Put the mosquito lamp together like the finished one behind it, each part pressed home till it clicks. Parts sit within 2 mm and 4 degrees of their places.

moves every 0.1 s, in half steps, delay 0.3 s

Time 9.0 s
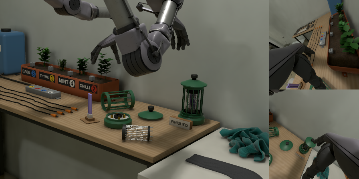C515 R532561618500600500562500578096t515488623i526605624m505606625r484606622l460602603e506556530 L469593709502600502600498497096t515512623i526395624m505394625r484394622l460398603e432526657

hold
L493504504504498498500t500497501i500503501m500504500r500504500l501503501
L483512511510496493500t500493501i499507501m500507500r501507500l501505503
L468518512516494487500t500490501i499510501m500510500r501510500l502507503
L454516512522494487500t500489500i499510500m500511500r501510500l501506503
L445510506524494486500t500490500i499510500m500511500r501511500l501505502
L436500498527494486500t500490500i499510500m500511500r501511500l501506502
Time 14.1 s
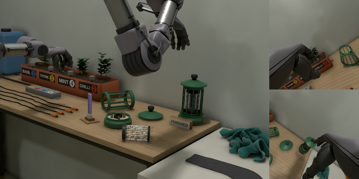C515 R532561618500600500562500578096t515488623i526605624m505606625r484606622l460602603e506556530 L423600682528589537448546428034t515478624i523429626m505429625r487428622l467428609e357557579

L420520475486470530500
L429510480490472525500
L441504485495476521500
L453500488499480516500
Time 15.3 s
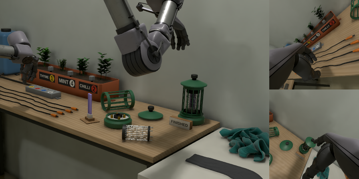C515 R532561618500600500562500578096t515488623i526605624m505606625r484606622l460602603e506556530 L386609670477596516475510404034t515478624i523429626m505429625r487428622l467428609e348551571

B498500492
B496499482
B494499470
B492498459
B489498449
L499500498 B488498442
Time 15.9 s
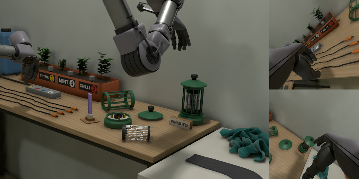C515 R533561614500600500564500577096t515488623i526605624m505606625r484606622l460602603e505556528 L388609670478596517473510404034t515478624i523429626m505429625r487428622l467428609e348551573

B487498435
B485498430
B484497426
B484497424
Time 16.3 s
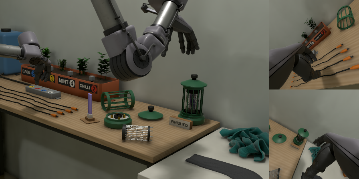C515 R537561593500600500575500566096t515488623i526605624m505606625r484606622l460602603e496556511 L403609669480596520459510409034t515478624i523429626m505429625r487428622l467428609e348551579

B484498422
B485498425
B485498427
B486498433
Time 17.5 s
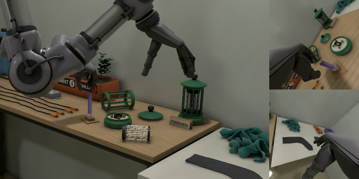C515 R522561509500600500599500514096t515488623i526605624m505606625r484606622l460602603e443556464 L453609648494596527415510448034t515478624i523429626m505429625r487428622l467428609e357551603

hold
hold
hold
L504518500
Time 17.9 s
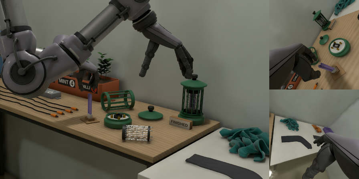C515 R521561507500600500599500512096t515488623i526605624m505606625r484606622l460602603e441556463 L454609647495596527415510449034t515478624i523429626m505429625r487428622l467428609e358551604

L510538502500502500500
L510552502
L508558503
L507548501
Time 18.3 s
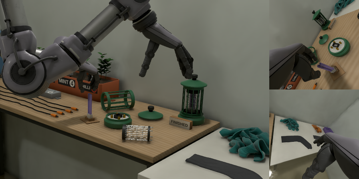C515 R521561507500600500599500512096t515488623i526605624m505606625r484606622l460602603e441556463 L455612647495596527414510449034t515478624i523429626m505429625r487428622l467428609e358551604

L505530502t500498500i500503499m500501500r500502500l500502500
L501520502t500495500i500505499m500505500r500505500l501505500
L500512500
L500508500t500495499m500501500
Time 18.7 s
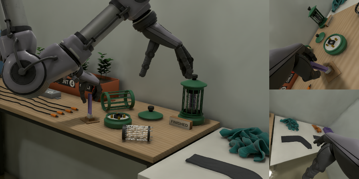C515 R521561507500600500599500512096t515488623i526605624m505606625r484606622l460602603e441556463 L457623647495596527414510450034t515478624i523429626m505429625r487429622l467428609e362554604

Lt501480494i499510497m500504498
Lt499500500i500499500m500501500
Lt501490497i500504499m500504499
Lt501493498i500503500m500504500r500503500l500502500
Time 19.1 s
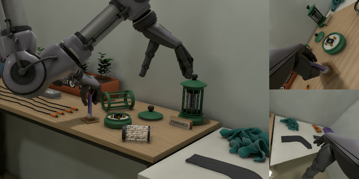C515 R521561507500600500599500512096t515488623i526605624m505606625r484606622l460602603e441556463 L457625647495596527414510450023t515472624i522434625m505433625r487433622l468433609e364554605

Lt500506502i500498501m500499501r500501500l500501500
Li500495501m500499501r500501500
Lt500495499i500503499m500502499r500503500l501504500
Lt503473489i499514495m500508497r501506500l501506500
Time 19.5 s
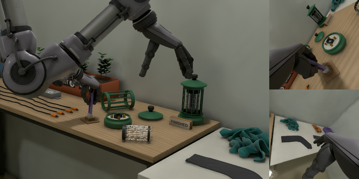C515 R521561507500600500599500512096t515488623i526605624m505606625r484606622l460602603e441556463 L457625647495596527414510450008t516461621i522438624m505437624r488435622l468434609e364554605

Lt505460479i498522492m500511495
Lt505469482m500510496
Lt505471483i498520492m500512495
L500498500t505472484i498521491m500513495r500501500l500501500
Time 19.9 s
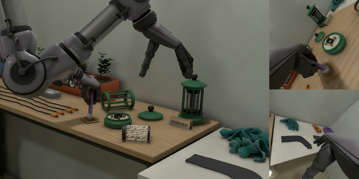C515 R521561507500600500599500512096t515488623i526605624m505606625r484606622l460602603e441556463 L457625647495596527414510450006t515459621i522439624m505438624r488439622l469438609e364554605

L500490500t505472484i498522491m500514495r500502500l500502500
L500480500500502500500
L502466499500506500500
L504452498500512500500
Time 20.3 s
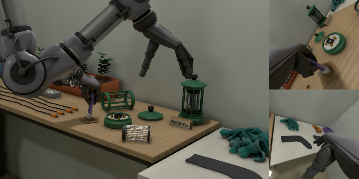C515 R521561507500600500599500512096t515488623i526605624m505606625r484606622l460602603e441556463 L457625647495596527414510450005t515458621i522439624m505437625r488441622l469440609e364554605

L512448496500522500500
L519448493500532500500
L524456490500536500500
L527464491500536500500
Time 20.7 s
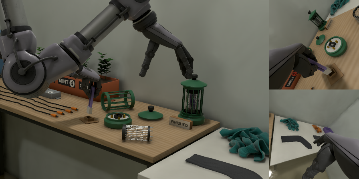C515 R521561507500600500599500512096t515488623i526605624m505606625r484606622l460602603e441556463 L458616647497596528411510456005t515458621i522439624m505438625r488443622l470442609e361553605

L527468491500534500500
L529470490500536500500
L530476489500536500500
L534478487500536500500
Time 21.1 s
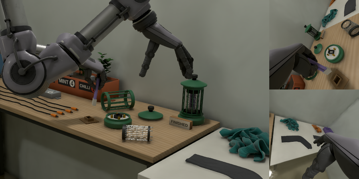C515 R521561507500600500599500512096t515488623i526605624m505606625r484606622l460602603e441556463 L463607645505596528402510482005t515458621i522439624m505438625r488443622l470442609e359551611

L534484487500536500500
L537488488500536500500
L538496487499536498500t506471484i498522490m500514493
L538504487497536499500
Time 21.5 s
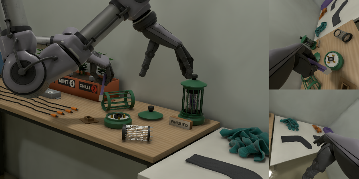C515 R521561507500600500599500512096t515488623i526605624m505606625r484606622l460602603e441556463 L470602642512596526401510509005t515458621i522439624m505438625r488443622l470442609e361551619

L538512487498536501500
L538518487500536500500
L534526487500532500500
L527532491500526500500
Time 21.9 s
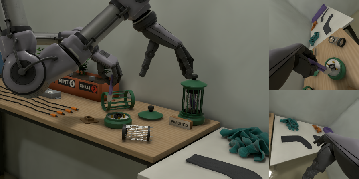C515 R521561507500600500599500512096t515488623i526605624m505606625r484606622l460602603e441556463 L479602639519596521407510536005t515458621i522439624m505438625r488443622l470442609e367552628

L516530496500518500500
L506522499498510501500
L500514500
hold
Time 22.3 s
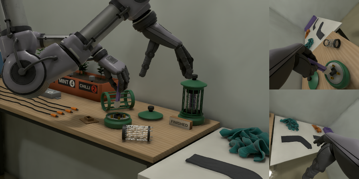C515 R521561507500600500599500512096t515488623i526605624m505606625r484606622l460602603e441556463 L486608637523596517418510556005t515458621i522439624m505438625r488443622l470442609e376555631

hold
hold
hold
L498502501498500496500t505472485
L497506504495500494500
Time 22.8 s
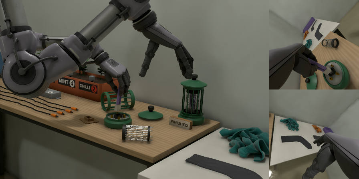C515 R521561507500600500599500512096t515488623i526605624m505606625r484606622l460602603e441556463 L486611637523596515419510558005t515458621i522439624m505438625r488443622l470442609e378555632

L496508504495500494500
L496508504495500494500
L496508504493500495500
L496506506493498495500
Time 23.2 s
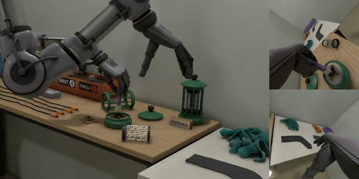C515 R521561507500600500599500512096t515488623i526605624m505606625r484606622l460602603e441556463 L486611637526596513419514558005t515459621i522439624m505438625r488443622l470442609e377555633

L498506505495498494500
L497508504495500494500
L496510502
L498510501499500498500
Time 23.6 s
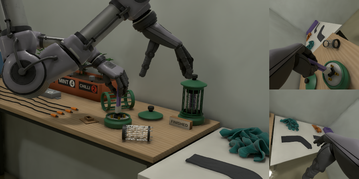C515 R521561507500600500599500512096t515488623i526605624m505606625r484606622l460602603e441556463 L486613638530595509420520556005t515459621i522439624m505438625r488443622l470442609e376553637

L500510500
L500510500
L500510500
L500510500
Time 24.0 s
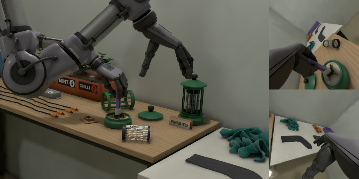C515 R521561507500600500599500512096t515488623i526605624m505606625r484606622l460602603e441556463 L485615638532594507420523556005t515459621i522439624m505438625r488443622l470442609e375552638

L500510500
L500510500
L502510499
L500510500
